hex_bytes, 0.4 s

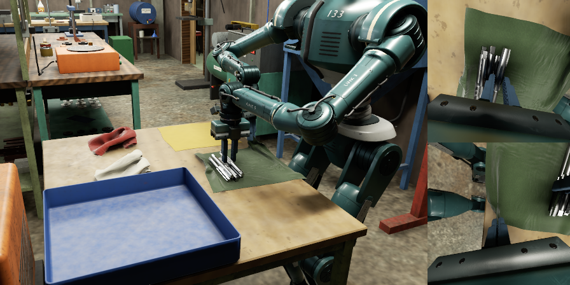R 136 471 1238, 8 99 -15, -73 -5 -69, 2. L 55 491 1104, -1 100 0, 94 1 35, 18. Base. Camera 518, 1 37 93, 100 -2 0

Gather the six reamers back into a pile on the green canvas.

800800800800800800FFF8008007BC800800800D5A800800800
